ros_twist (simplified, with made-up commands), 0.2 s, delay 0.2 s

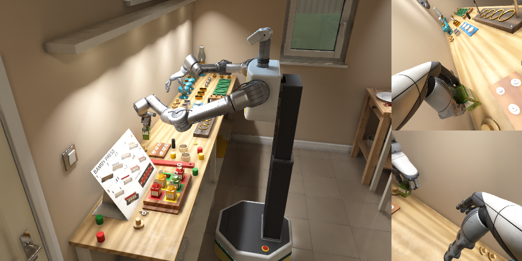R 626 -254 1149, 0 0 -100, 100 0 0, 104, tips 9 -10 133, 25 112 135, 7 113 135, -11 113 131. L 764 4 975, 14 1 -99, -9 100 0, 39, tips 14 -21 134, 26 -76 136, 6 -76 135, -11 -43 65. Base. Camera 76 1668 1915, 18 -86 -48, -98 -21 0

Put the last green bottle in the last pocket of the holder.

right_twist: {linear: {x: 0.000, y: 0.000, z: 0.000}, angular: {x: 0.00, y: 0.00, z: 0.00}}
right_gripper: {position: 0.104}
right_thumb: {thumb_x: 0.000, thumb_y: 0.000, thumb_z: 0.000}
right_index: {index_x: 0.000, index_y: 0.000, index_z: 0.000}
right_middle: {middle_x: 0.000, middle_y: 0.000, middle_z: 0.000}
right_ring: {ring_x: 0.000, ring_y: 0.000, ring_z: 0.000}
left_twist: {linear: {x: -0.135, y: 0.201, z: 0.125}, angular: {x: -0.01, y: 0.00, z: -0.04}}
left_gripper: {position: 0.024}
left_thumb: {thumb_x: 0.000, thumb_y: 0.000, thumb_z: 0.000}
left_index: {index_x: 0.000, index_y: 0.000, index_z: 0.000}
left_middle: {middle_x: 0.000, middle_y: 0.000, middle_z: 0.000}
left_ring: {ring_x: 0.000, ring_y: -0.003, ring_z: -0.005}
cmd_vel: {linear: {x: 0.000, y: 0.000}, angular: {z: 0.00}}
